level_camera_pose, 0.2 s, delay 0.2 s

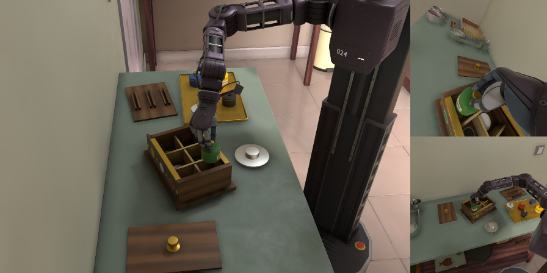R 20 753 919, 17 98 -9, -47 0 -88, 14, tips 12 25 105, 20 52 106, 5 51 106, -8 34 54, -18 33 49. Base. Camera 914, 0 62 78, 100 -1 0
R505688480517598491453500412014t500500500i500500500m500500500r500500500l500500500 B500500500

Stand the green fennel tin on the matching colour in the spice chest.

R505692480514599491453499412012t501502499m500498499l500500499
